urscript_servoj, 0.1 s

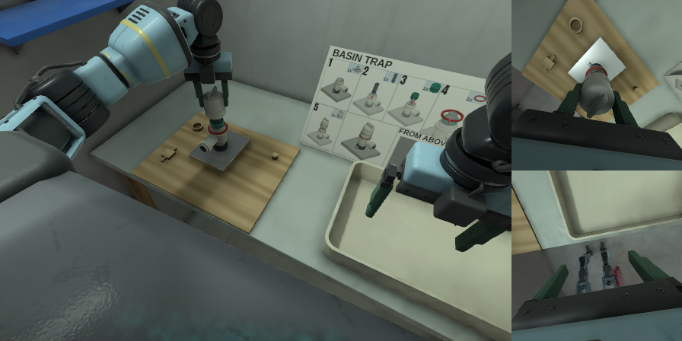R joints 105 32 -83 119 -82 96 -92, 352 -98 1105, 0 0 -100, 0 -100 0, 110. L joints 82 42 -57 68 69 -103 48, 565 383 1034, 1 0 -100, 47 -88 1, 53. Torso joints 505. Base. Head 26 50. Camera 99 33 1426, 58 28 -76, 43 -90 0
servoj([1.8346, 0.5520, -1.4480, 2.0794, -1.4308, 1.6814, -1.6016]) # right
rq_move(0) # right
servoj([1.4356, 0.7366, -0.9887, 1.1888, 1.2079, -1.7987, 0.8294]) # left
rq_move(132) # left
set_torso([0.505])
set_base([0.000, 0.000, 0.0000])
set_head([0.4494, 0.8705])

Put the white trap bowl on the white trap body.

servoj([1.4268, 0.7361, -0.9891, 1.1880, 1.2048, -1.7900, 0.8292]) # left
rq_move(155) # left
set_base([0.000, 0.000, -0.0001])
